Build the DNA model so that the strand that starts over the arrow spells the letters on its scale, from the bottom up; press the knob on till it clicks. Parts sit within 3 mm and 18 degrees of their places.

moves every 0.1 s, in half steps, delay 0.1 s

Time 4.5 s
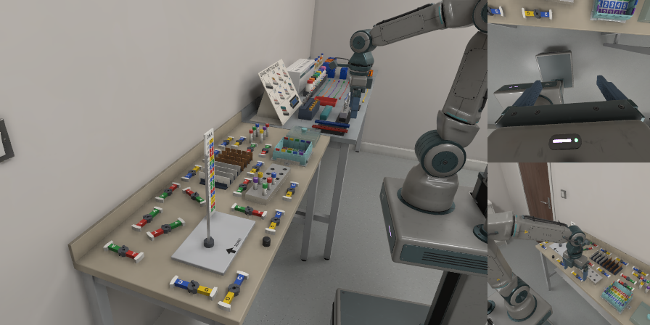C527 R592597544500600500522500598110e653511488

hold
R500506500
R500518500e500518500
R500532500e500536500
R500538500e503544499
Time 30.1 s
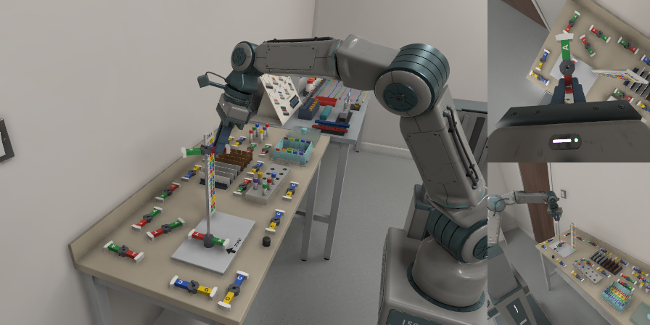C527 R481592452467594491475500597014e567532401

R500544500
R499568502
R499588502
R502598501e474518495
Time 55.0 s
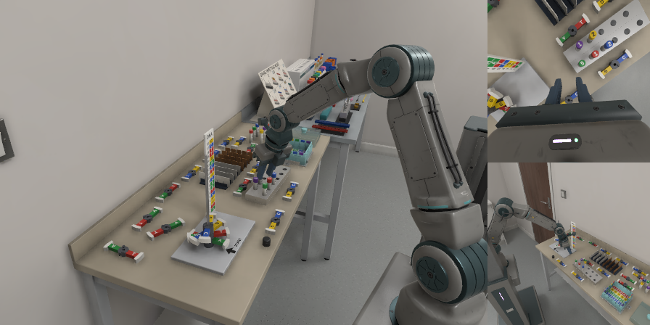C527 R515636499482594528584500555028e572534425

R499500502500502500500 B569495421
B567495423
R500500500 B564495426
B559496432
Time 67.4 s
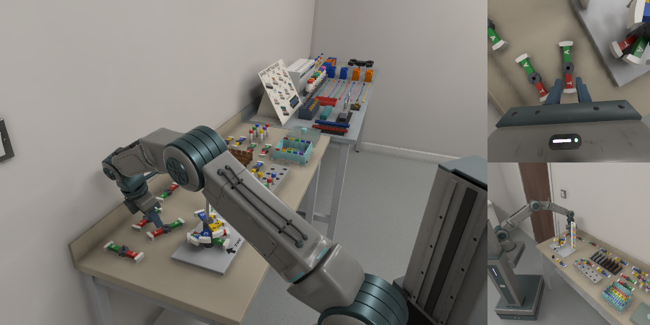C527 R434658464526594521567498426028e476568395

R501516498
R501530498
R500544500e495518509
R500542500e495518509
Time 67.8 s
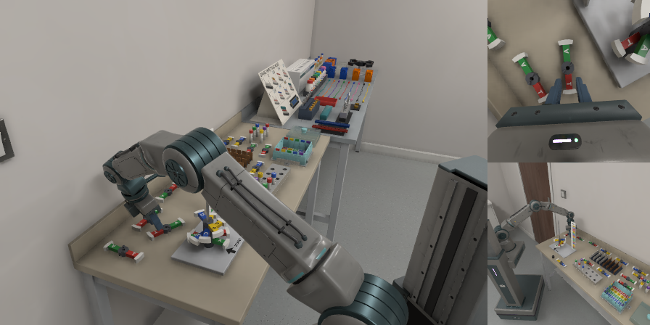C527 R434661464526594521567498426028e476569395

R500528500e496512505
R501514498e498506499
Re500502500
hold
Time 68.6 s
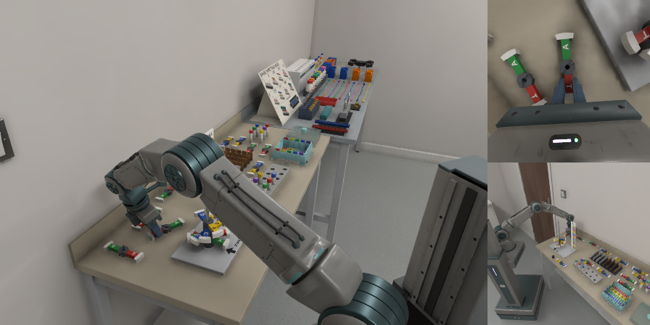C527 R435668464526594522567499426014e475572396

hold
R500492500
R500476500
R501452498500504500500
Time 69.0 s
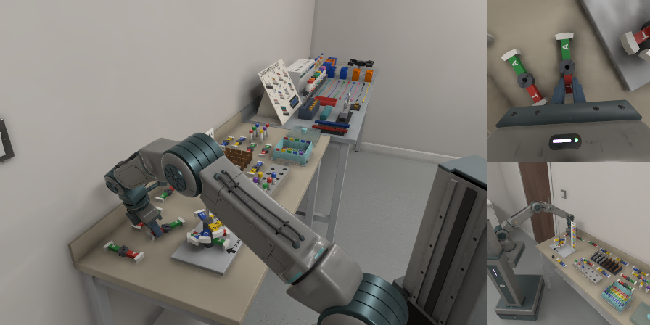C527 R434667464526594522567499426014e475572396

R500424494500510500500
R502404488500518500500
R503398480500526500500
R505398472501530498500
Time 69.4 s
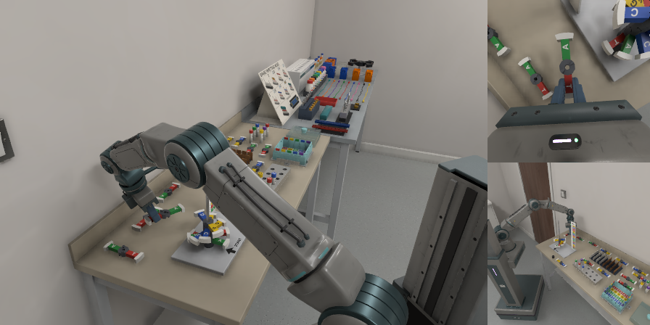C527 R435650462527594519560499420014e477565394

R506400464501534498500
R509402456500536500500e517464482
R512404453498538499500
R518406449498538499500
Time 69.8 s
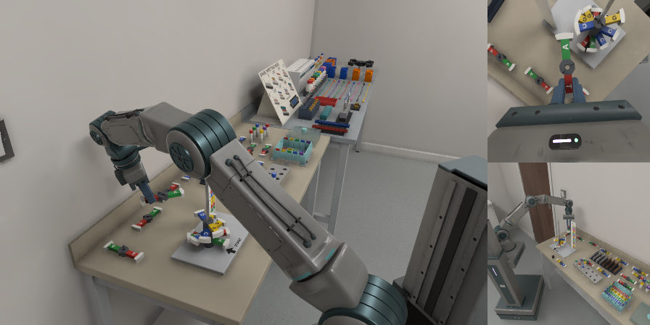C527 R436629454531594512538499408014e480558389

R519410445500538500500
R525410445501540498500
R533412448499540497500
R544416458498538499500
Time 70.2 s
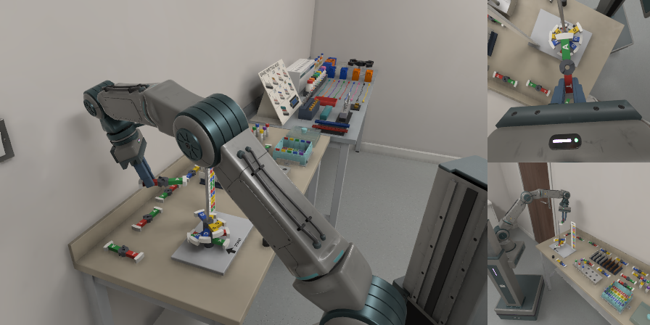C527 R440610443534594503510499401014e484549383

R558418473500538500500
R568424498500538500500
R574438525498536499500
R572456548498532499500
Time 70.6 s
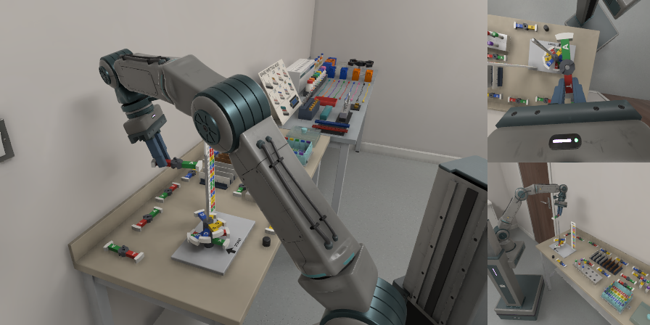C527 R453593439533594493483499402014e492541379

R569474564501530498500
R553490561501522498500
R533504545
R517508525500502500500
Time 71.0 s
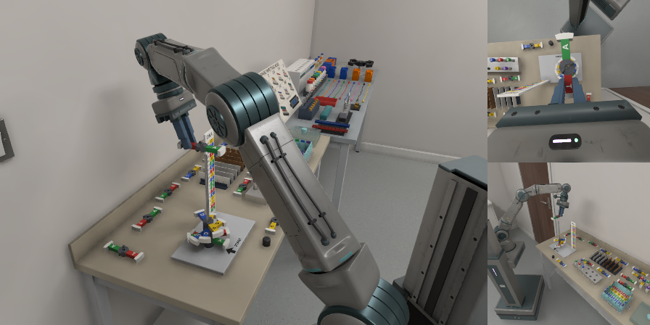C527 R466589451532594486464498407014e496541386

hold
hold
hold
hold
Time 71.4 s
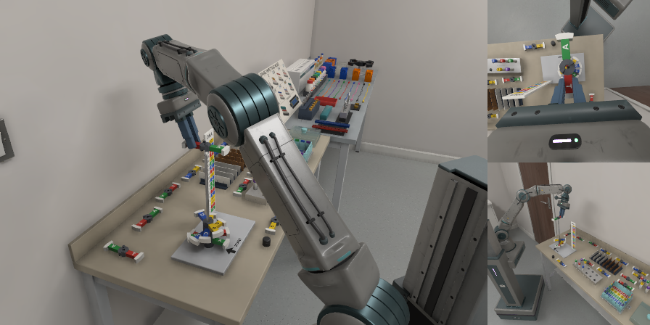C527 R467590453532594486464498407014e497542388

hold
R500510500
R500518500500502500500
R500522500
R500524500
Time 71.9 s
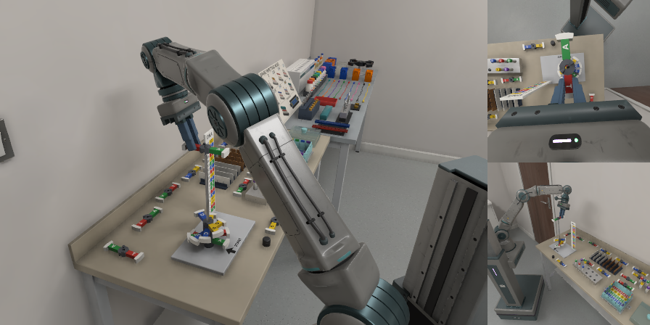C527 R467591453532594486464498407014e496542388

R501538498e504496499
R500560500
R499580502
R499594502
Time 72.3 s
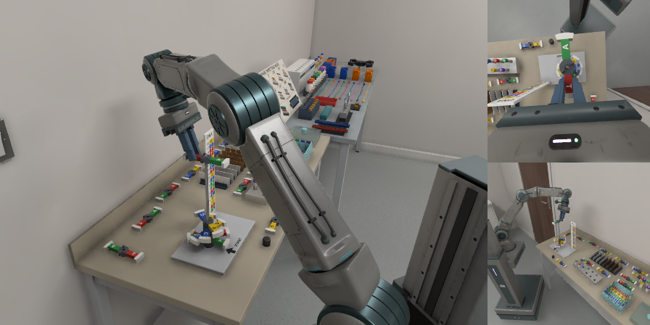C527 R467600453532594486463498407014e497542388

R499600502
R500602500
R500600500
R500598500
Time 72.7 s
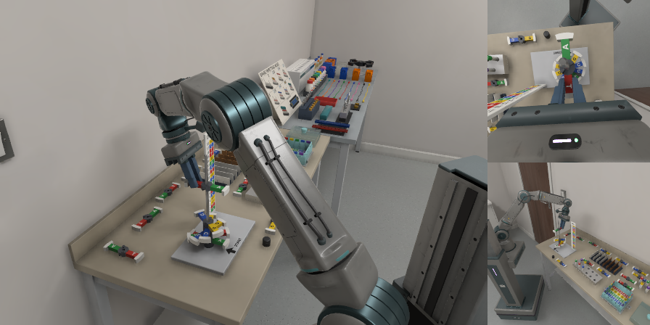C527 R467620453532594486463499407014e493545388

R500590500
R500578500e488522517
R500554500
R500530500
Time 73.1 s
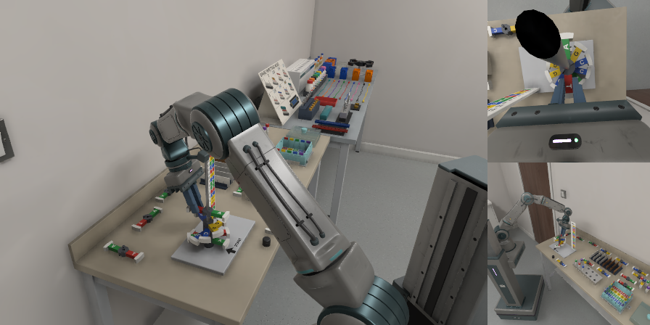C527 R467640453532594486463499407014e489550391

R500512500
hold
hold
R500500500500500500514
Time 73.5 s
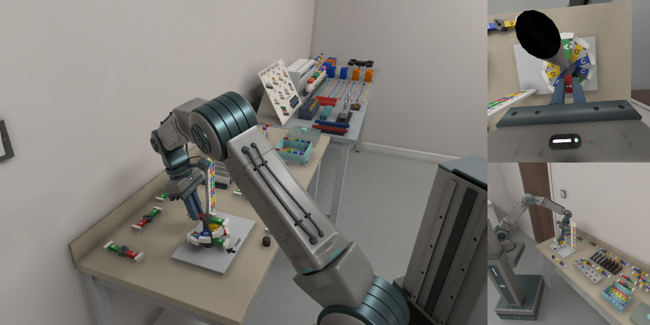C527 R467644453532594486463499407014e489551392

hold
hold
hold
R497492501
R494480504
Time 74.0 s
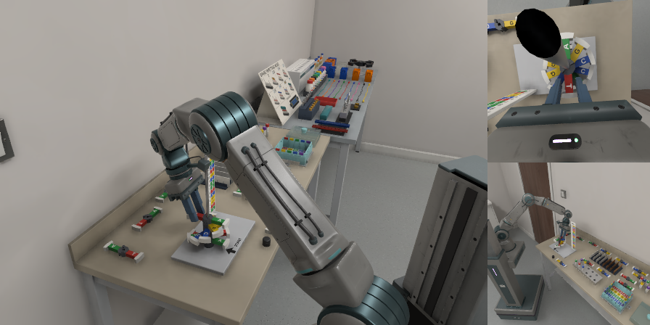C527 R467644453532594486463499407028e489551392

R484460505500494500500
R469442504500484500500
R451442502500470500500
R435460499500456500500
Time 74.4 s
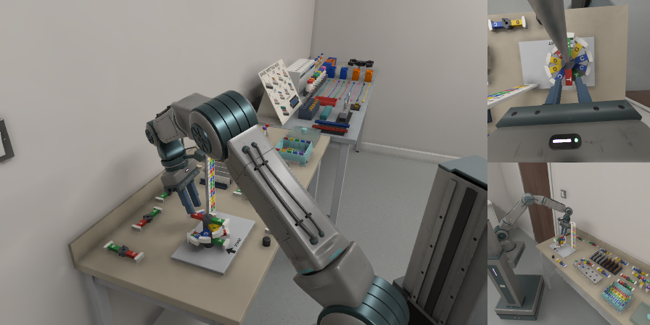C527 R464636454532594488468498405028e489550391

R427486498500446500500
R428504501500444500500
R432516506500446500500
R435526510500446500500
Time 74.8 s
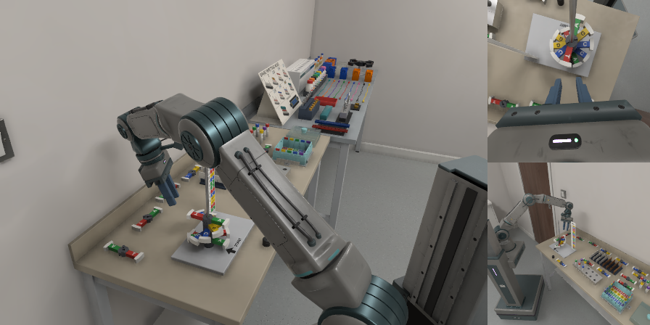C527 R449631454534594500504498400028e484553389

R439532517500446500500
R442536520499446502500
R446538528501444503500
R449540531502444501500
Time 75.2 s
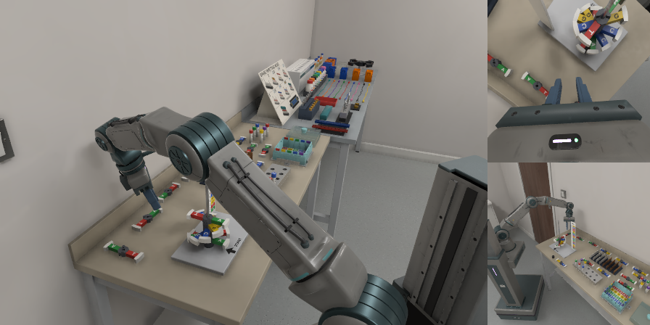C527 R436638457532594513542498409028e478561390

R452542536500446500500e490538522
R454546541499446502500e494540530
R460548548499446502500e493542532
R462550550502448501500e493546532
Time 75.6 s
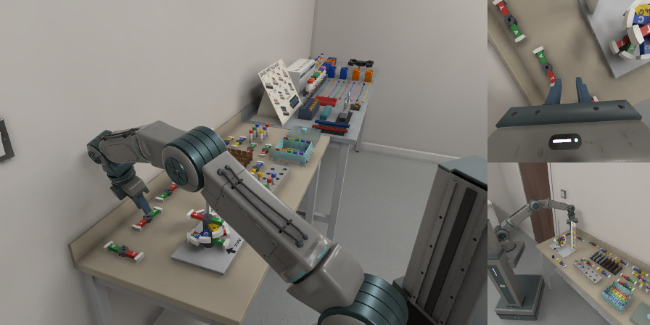C527 R426647465524594524575498433028e476569395

R470546545502458501500e497542528
R483538532499474502500
R492522518
R497510508500498500500
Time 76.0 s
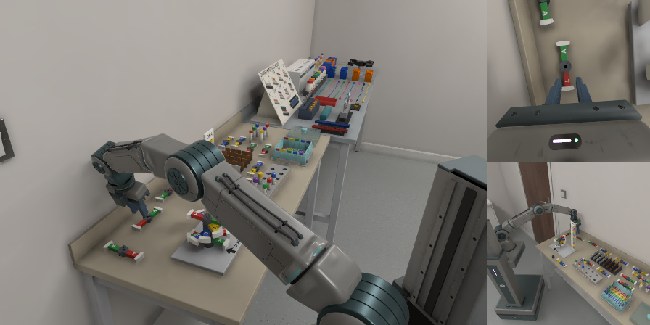C527 R420656474515594530591499458028e475578401

hold
R501500498
hold
hold
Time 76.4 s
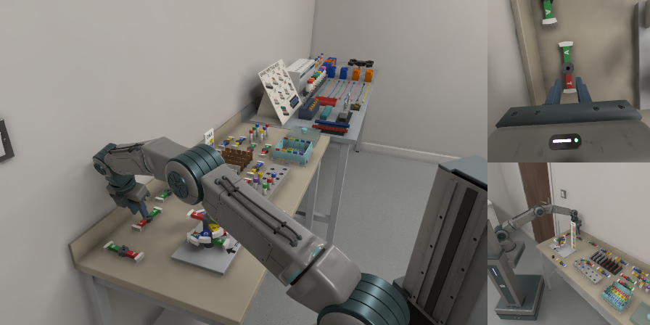C527 R419658475515594530591499459028e475580402

R501510498
R501524498
R500540500
R500546500
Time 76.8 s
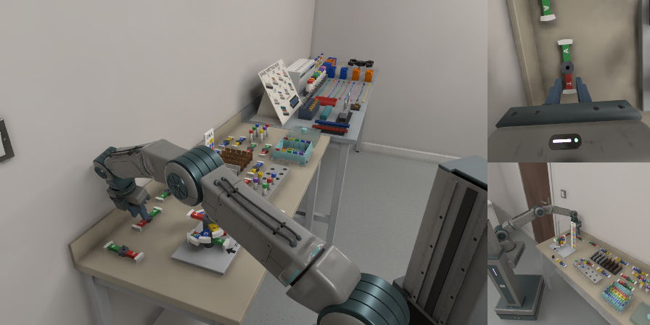C527 R420661475515594530591499459028e474580402

R500534500
R500520500502498501472
hold
R501502498500500500500
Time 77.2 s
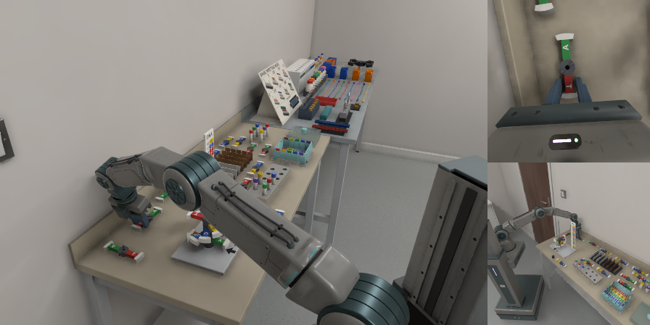C527 R420668475514594531592499460015e473584402

hold
R500498500
R500484500
R501466498
R503436491500492500500
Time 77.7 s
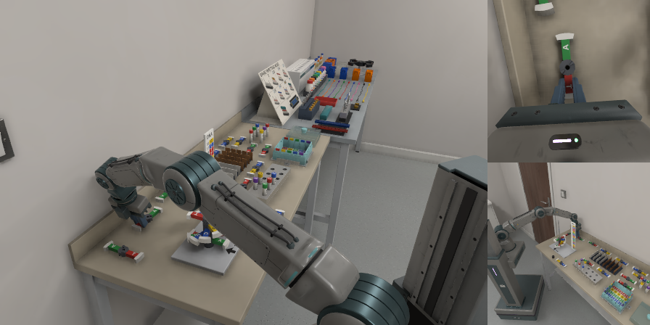C527 R419667475514594530592499460014e473583402

R505414480500480500500
R509400469500466500500
R516402459500456500500
R520404454500450500500
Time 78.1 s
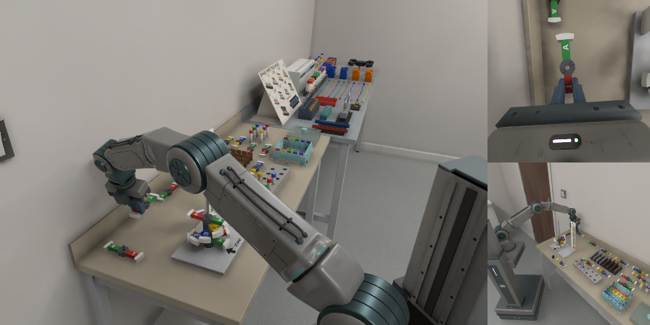C527 R420651471510594532596499473014e478568397

R523406451498446499500
R525410452498444499500e579410474
R527412452500444500500e582420477
R530414455500444500500
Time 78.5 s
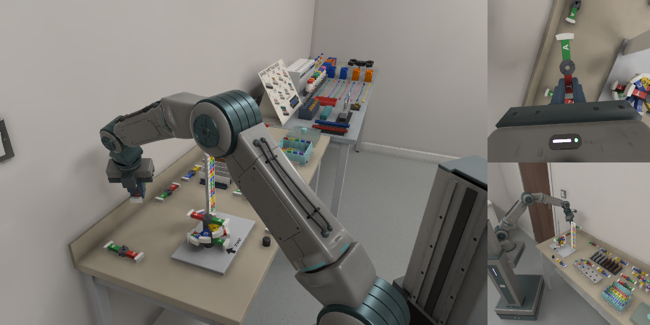C527 R425631461497594533599500512014e492547390

R534418457498444499500
R537422460498444499500
R541424461498444499500
R546424465500442500500
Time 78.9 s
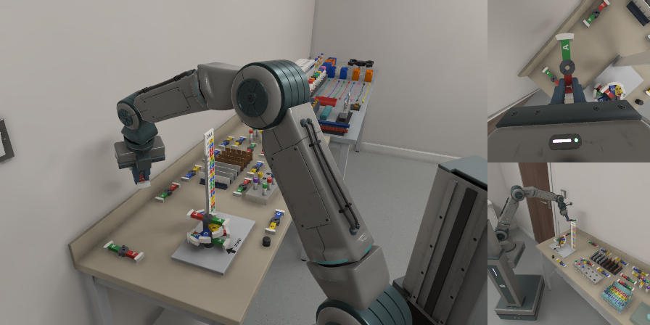C527 R432613452483594529586500551014e509533384

R549426468500442500500
R553428474498444499500
R558432478498446499500
R565436484498446499500
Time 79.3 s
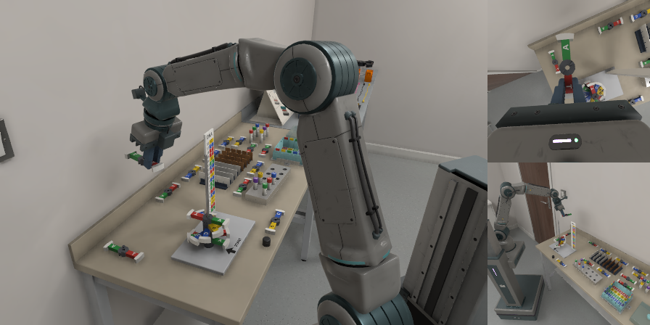C527 R442598444473594520558500581014e524525378

R571440491500446500500
R576446501500446500500
R583454512500446500500
R589468524498446499500
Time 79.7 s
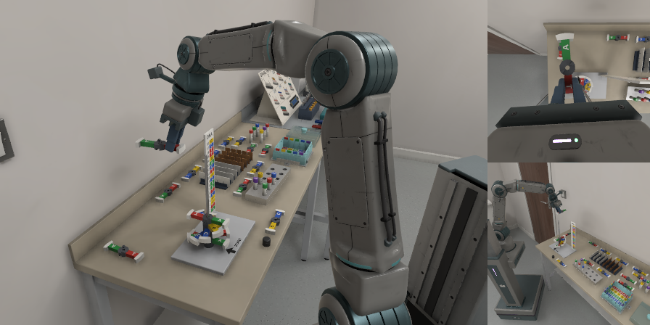C527 R456585442467594508523500597014e534522372

R592486534500448500500
R586516540500452500500
R571538539500458500500e521512543
R541546527500474500500
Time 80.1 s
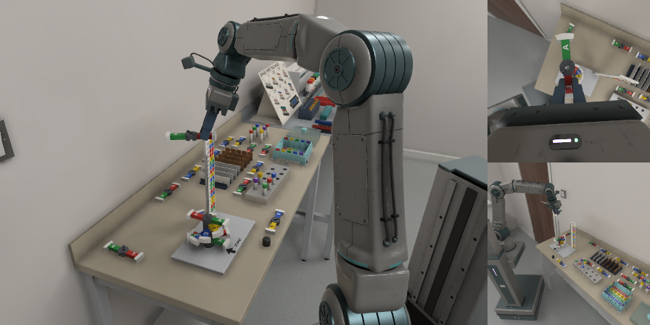C527 R475582448466594495486500599014e538522375

R519538513
R504522501501498498500
hold
hold
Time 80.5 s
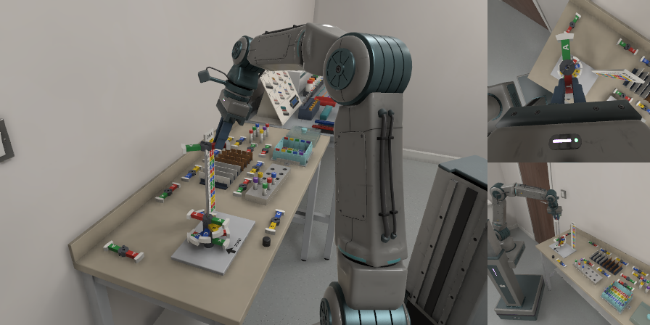C527 R481589452467594491474501597014e540524380

hold
R501508498
R500520500
R500524500
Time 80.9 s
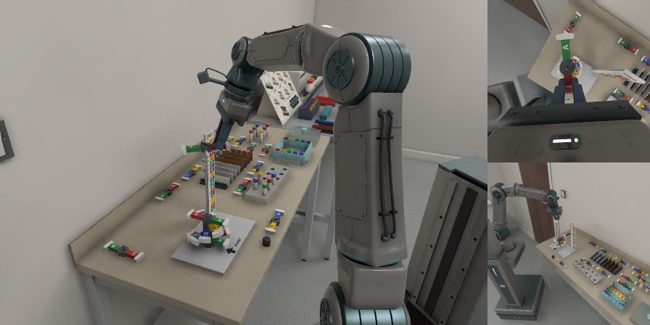C527 R481590452467594491474501597014e540524380

R500528500
R500548500
R502574501
R502596501
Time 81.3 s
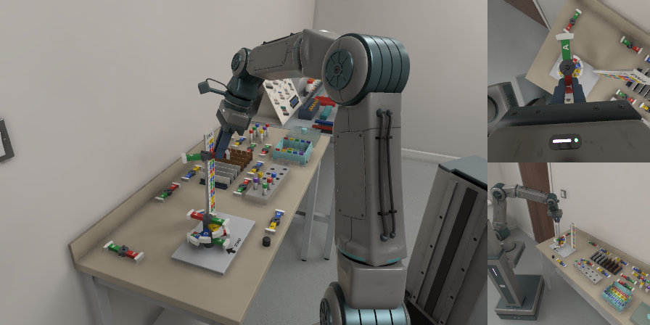C527 R481597452467594491474501597014e540524381

R502606501502500501500
R502610501
R502610501e501522545
R502604501e502526549
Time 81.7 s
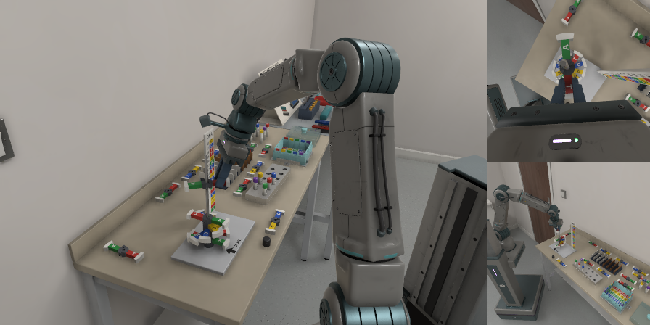C527 R481619452466594491474500597014e540527388

R502592501
R502566501
R502538501
R502516501
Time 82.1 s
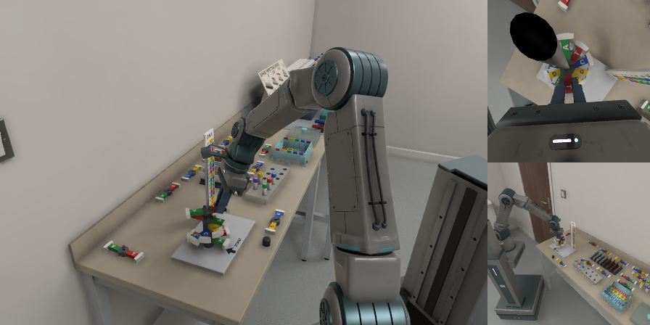C527 R481638451467594491474500597014e540532397

hold
hold
R502498501500500500514
hold
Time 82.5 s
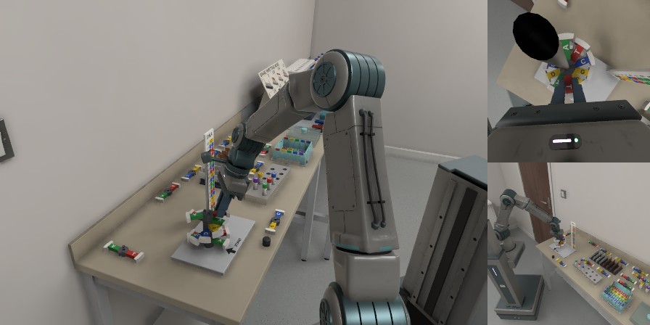C527 R481640451467594491474500597014e540533398

hold
hold
R500496500
R504486501
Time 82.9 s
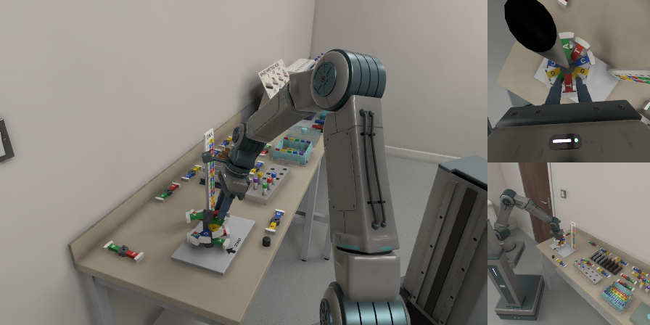C527 R481640452467594491474500597028e540533398

R509472499
R509466486
R507466468
R498476438
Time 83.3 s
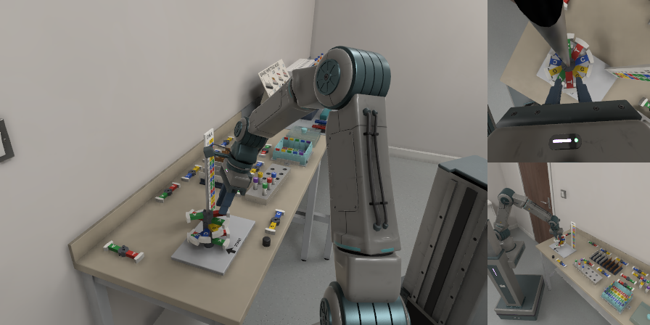C527 R483635451467594491474500597028e541531394

R488484411
R476490399
R467494398
R459500403
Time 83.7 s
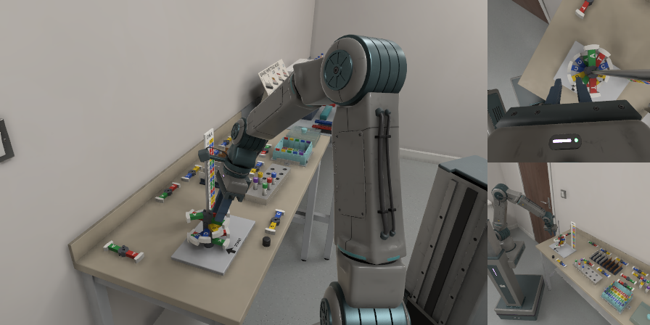C527 R480631434467594491474500597028e540524381

R449504408498500499500
R432508420
R418512436
R407518464
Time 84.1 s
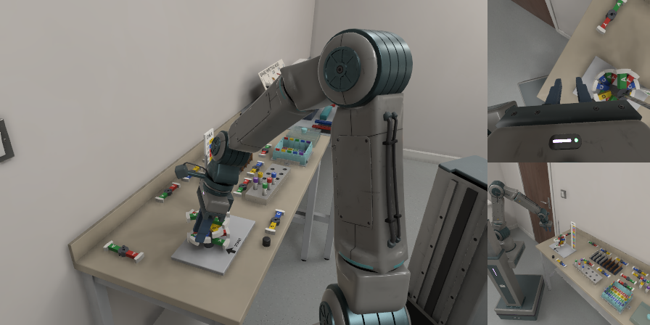C527 R469632415467594491474500597028e536521372

R401522492500504500500
R401526519500518500500
R404526539500532500500
R413530557500542500500
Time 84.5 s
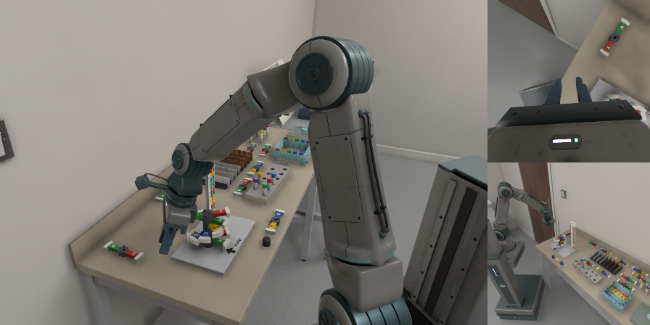C527 R449636412467594493479500598028e526526380

R420534568500548500500
R426538574502548501500
R434542575502548501500
R445552574501546503500
